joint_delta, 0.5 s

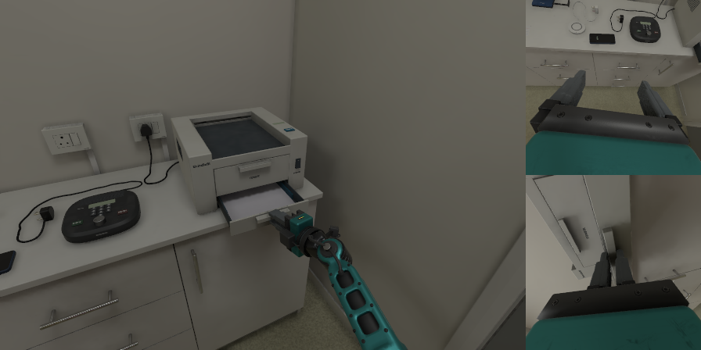R joints 9 7 13 83 -117 26 31, 606 -312 44, 97 15 -17, -17 -2 -99, 14. L joints -8 52 40 139 -116 87 13, 393 369 276, 78 -10 -62, -15 -99 -3, 94. Torso joints 135. Camera 122 -39 504, 78 -38 -50, -44 -90 0

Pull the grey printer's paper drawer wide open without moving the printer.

R284481539723525516511486 L499499501500500500499500
